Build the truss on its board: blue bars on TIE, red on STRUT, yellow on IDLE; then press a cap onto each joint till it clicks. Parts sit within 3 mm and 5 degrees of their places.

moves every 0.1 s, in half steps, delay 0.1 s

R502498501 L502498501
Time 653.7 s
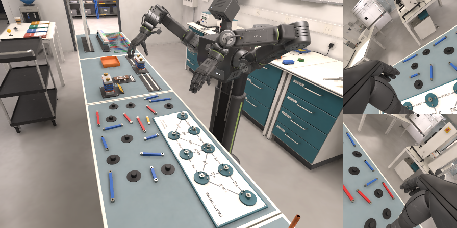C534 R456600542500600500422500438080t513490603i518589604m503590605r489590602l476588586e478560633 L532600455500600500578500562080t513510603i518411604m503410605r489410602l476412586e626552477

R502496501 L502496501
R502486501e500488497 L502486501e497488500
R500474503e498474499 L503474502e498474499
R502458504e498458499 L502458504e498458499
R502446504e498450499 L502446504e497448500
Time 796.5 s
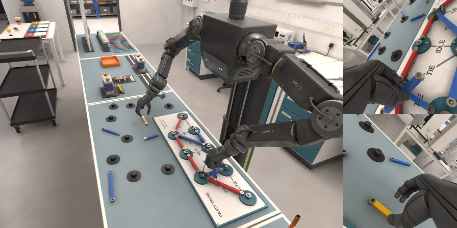C534 R464673508500600500409500460030t513518605i520561605m505561605r491534556l482533550e503598585 L548669410502600500599498488006t513469605i518449606m504450606r492466556l482467550e605575362

L588500464500452500500
L582504466500456500500
L575512468500462500500
L556520475500472500500
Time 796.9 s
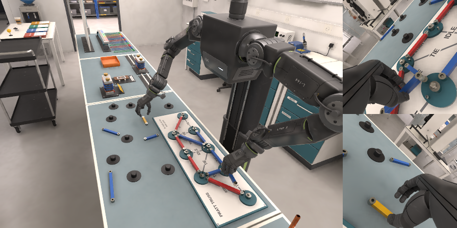C534 R464673508500600500409500460030t513518605i520561605m505561605r491534556l482533550e503598585 L564669402502600501598498519006t513469605i518449606m504450606r492466556l482467550e609569362

L537524486500482500500
L517520493
hold
hold
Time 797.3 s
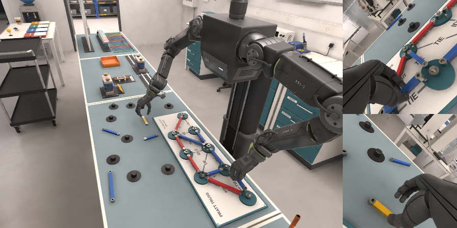C534 R464673508500600500409500460030t513518605i520561605m505561605r491534556l482533550e503598585 L571673399502600501595498530006t513469605i518449606m504450606r492466556l482467550e610569363

hold
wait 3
L501500504
hold
hold
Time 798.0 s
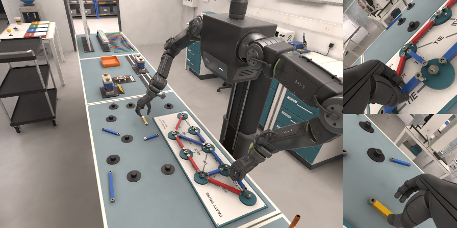C534 R464673508500600500409500460030t513518605i520561605m505561605r491534556l482533550e503598585 L571673400502600501596498529006t513469605i518449606m504450606r492466556l482467550e610570363

hold
hold
L501500503493498502500
L502502505489496502500
L502504505
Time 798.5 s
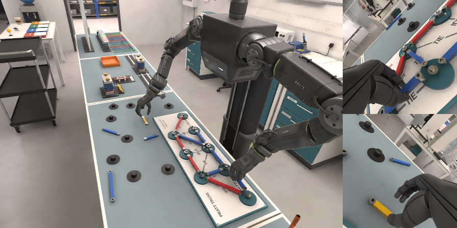C534 R464673508500600500409500460030t513518605i520561605m505561605r491534556l482533550e503598585 L570673400501600499595499530006t513469605i518449606m504450606r492466556l482467550e610570363

L503504503
L502504501
L500506500
L499510502
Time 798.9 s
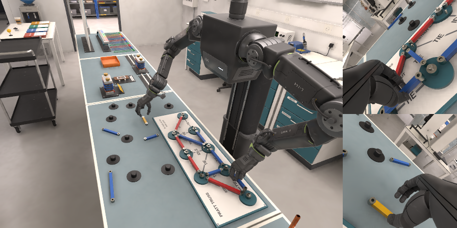C534 R464673508500600500409500460030t513518605i520561605m505561605r491534556l482533550e503598585 L571674400501600496595500531006t513469605i518449606m504450606r492466556l482467550e610573363

L499514502
L502518501
L502518501
L502514501
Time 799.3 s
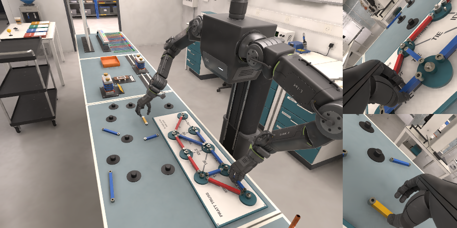C534 R464673508500600500409500460030t513518605i520561605m505561605r491534556l482533550e503598585 L571677400501600496595500531006t513469605i518449606m504450606r492466556l482467550e610575364

hold
hold
hold
R501512503
R503524503
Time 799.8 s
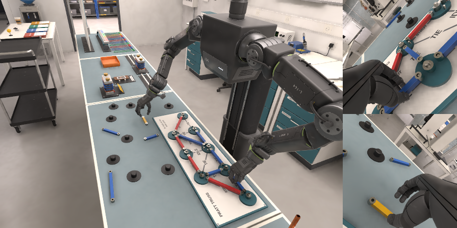C534 R464673508500600500409500460030t513518605i520561605m505561605r491534556l482533550e503598585 L571678400501600496595500531006t513469605i518449606m504450606r492466556l482467550e610576364

R503536503
R502540501
R502540501e501518485
R502534501
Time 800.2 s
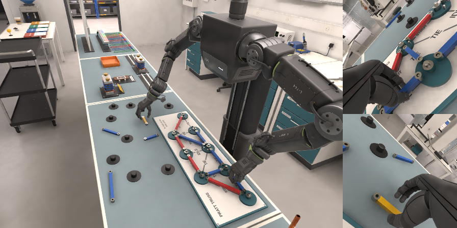C534 R464679509500600500409500460030t513518605i520561605m505561605r491534556l482533550e504600583 L571678400501600496595500531006t513469605i518449606m504450606r492466556l482467550e610576364

R500522500
hold
hold
hold
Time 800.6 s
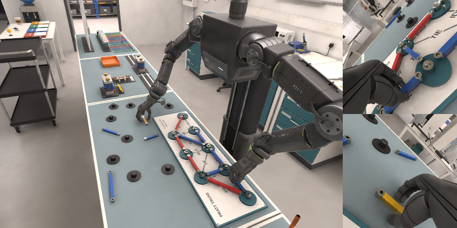C534 R464683509500600500409500460030t513518605i520561605m505561605r491534556l482533550e504602582 L571678400501600496595500531006t513469605i518449606m504450606r492466556l482467550e610576364

Ri498495501m498494502
Rt501509500i499495501m498493500
Rt501513500i499494500m497492500
Ri499491499m498491498
Ri499491498m499491497
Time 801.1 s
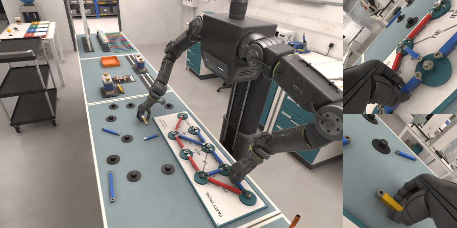C534 R464683508500600500409500460016t514526605i519556606m503553606r491534556l482533550e504602582 L571678400501600496595500531006t513469605i518449606m504450606r492466556l482467550e610576364

Ri499491498m501491497
Ri499491498m502491496
Rm502491496
Ri500491497m502490495
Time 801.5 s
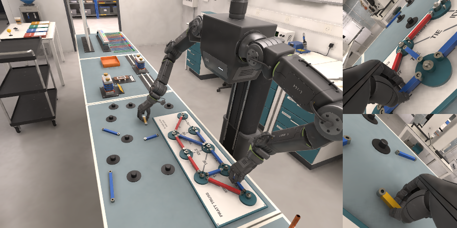C534 R464683508500600500409500460008t514527606i518548605m503546604r491534556l482533550e504602582 L571678400501600496595500531006t513469605i518449606m504450606r492466556l482467550e610576364

Ri500491497m501490495
Rt499507499i500493498m501490495
Ri500496499m500491495
Rm500491495
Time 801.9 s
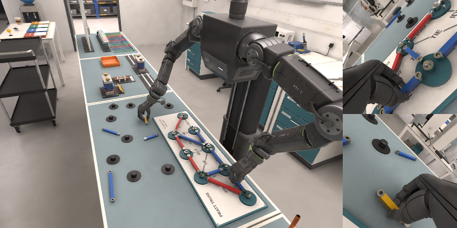C534 R464682508500600500409500460007t514523606i518544605m506542602r491534556l482533550e504602582 L571678400501600496595500531006t513469605i518449606m504450606r492466556l482467550e610576364

R502498501 Lt498496498i499508497m500507497
R502480501502498501500 L502500501t499499499i500503499m500502499
R504458499502494501500 L502498501t500501500i500499500m500499500
R517434487501480498500 L502498501i500498500m500498500
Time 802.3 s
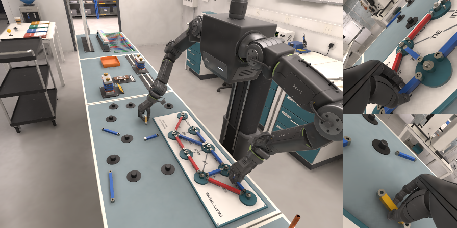C534 R464681508500600500409500459007t514522607i518544605m502539601r491534556l482533550e504602582 L570678400501600496595500531008t513471605i518449606m504450606r492466556l482467550e610576364

R534426470501468498500 Lt500501500i500497500m500497500
R554442451501458496500 L502498501i500497500m500497500
R567466439501454496500 L500494500t500506500i500495500m500495500
R573486433502452494500 L497476501t500511500i501491500m501490500
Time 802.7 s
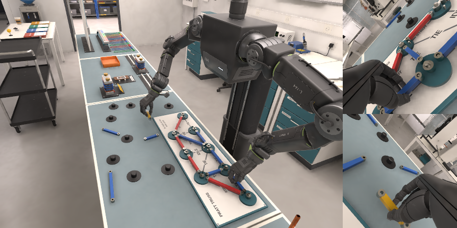C534 R470670503501600501418501443007t514522607i518544605m502539601r491534556l482533550e502596585 L571678400501600496595500531013t513472605i518446606m504447606r492466556l482467550e610576364

R573496433502452494500 L487458500t500510499i501493499m501492499
R571500434502452494500 L454452498i501496499m501496499
R570500436502452494500e479524463 L418458496i501500500
R569500438504452495500e477524458 L387472495
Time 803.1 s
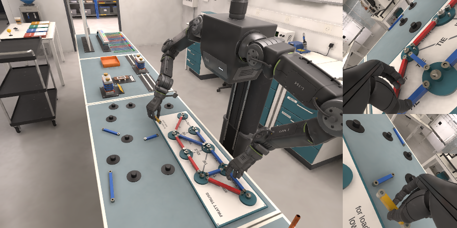C534 R481669493503600503435504424007t514522607i518544605m502539601r491534556l482533550e500600581 L568672400501600496595500531030t513482605i519439605m504439605r492466556l482467550e610572363

R567498437503454497500e474524454 L370486494m501500500
R567500439503454497500 L364496494501500503500
R567500439503454497500 L362498493
R566500441503452497500 L365498492501502503500e448558503
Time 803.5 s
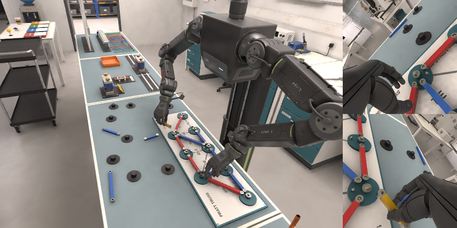C534 R493669482504600506459507409007t514522607i518544605m502539601r491534556l482533550e496604573 L547669399501600496595500531030t513482604i520439606m505439605r492466556l482467550e606577363

R568498442503452497500 L364496494502502501500
R568498442505452498500 L364498494t500499500
R569498440505454498500 L364498494502500501500
R569498438505454498500 L366498494
